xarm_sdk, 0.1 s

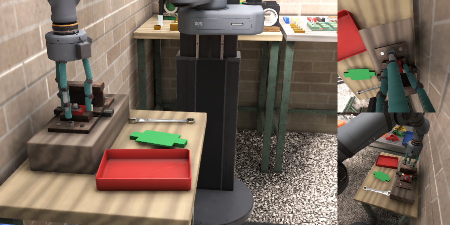R 611 -318 131, -1 0 -100, 50 -87 0, 62. Base. Camera 1583 81 521, -92 -14 -37, -14 99 -1
arm.set_servo_cartesian([610.5, -318.2, 130.5, -179.9, 0.6, 29.9])
arm.set_gripper_position(414)
base.move(0.0, 0.0, 0.0)

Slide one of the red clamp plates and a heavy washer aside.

arm.set_servo_cartesian([610.5, -318.2, 124.5, -179.9, 0.6, 30.0])
